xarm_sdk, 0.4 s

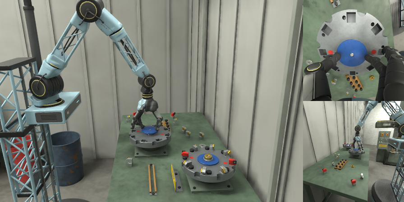R 619 -2 999, 2 2 -100, -91 41 -1, 71, tips 0 -51 176, 30 95 177, 0 44 178, -30 95 176. Base. Camera 631 -1371 1595, 0 95 -31, 100 -1 -3
arm.set_servo_cartesian([619.2, -2.2, 998.8, -179.4, 1.3, -114.5])
arm.set_gripper_position(398)
arm.move_thumb(0.0, -50.5, 176.4)
arm.move_index(30.3, 94.6, 176.7)
arm.move_middle(0.0, 44.0, 178.2)
arm.move_ring(-30.3, 94.7, 176.4)
base.move(0.0, 0.0, 0.0)

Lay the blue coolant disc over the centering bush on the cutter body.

arm.set_servo_cartesian([619.5, -1.8, 988.7, -179.4, 1.3, -114.5])
arm.set_gripper_position(312)
arm.move_thumb(0.0, -34.1, 174.0)
arm.move_index(30.3, 94.5, 176.7)
arm.move_middle(0.0, 20.7, 173.3)
arm.move_ring(-30.3, 94.6, 176.5)
base.move(-0.1, 0.0, 0.0)
